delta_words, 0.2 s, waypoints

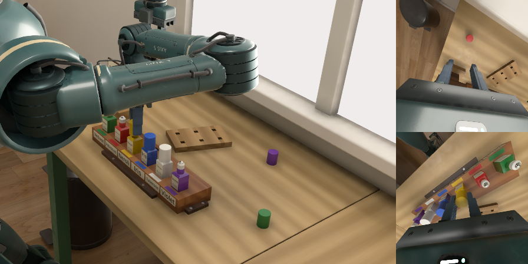R -99 598 1077, 1 100 0, -29 0 96, 25. L -85 533 1420, 0 100 0, 78 0 -62, 40. Base. Camera 699, 4 49 87, 100 -7 0

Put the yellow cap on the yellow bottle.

R left 1 down 2 cw 31 tipleft 1 close 24 L right 0 B500500500
